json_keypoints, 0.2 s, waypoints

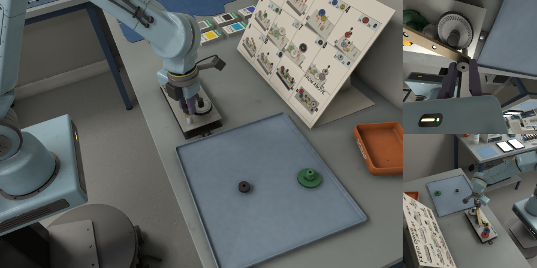R 516 -125 88, 1 0 -100, 40 -92 0, 23. Base. Camera 396 -674 589, 16 67 -73, 92 -36 -12
{"arm": {"points": [514.8, -124.9, 208.2, 507.0, -105.2, 88.1, 524.3, -144.5, 88.2]}, "base": [0.0, 0.0, 0.000]}

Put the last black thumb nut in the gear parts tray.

{"arm": {"points": [519.8, -121.2, 208.2, 506.9, -110.9, 88.1, 534.2, -130.5, 88.2]}, "base": [-0.1, 0.0, 0.000]}
